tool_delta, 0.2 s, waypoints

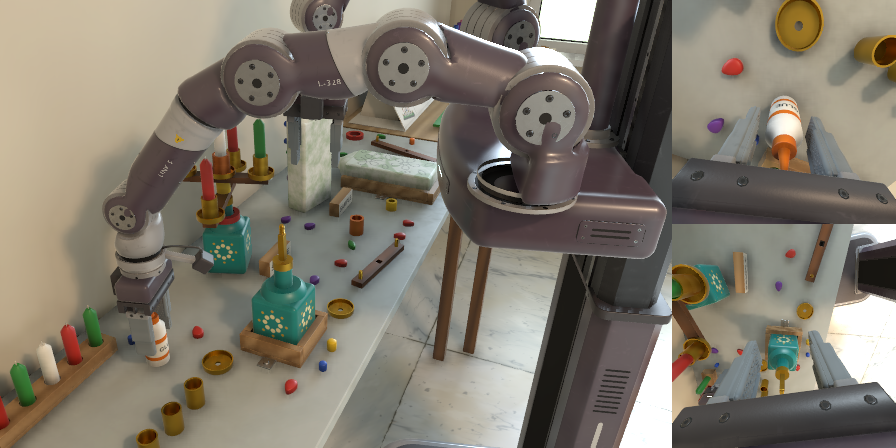R -27 383 910, 0 100 0, 99 0 -13, 55. L -271 606 727, 0 100 0, -12 0 -99, 53. Base. Camera 659, 1 49 87, 100 -2 0

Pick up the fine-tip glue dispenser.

L500500500500500500470 B500500500
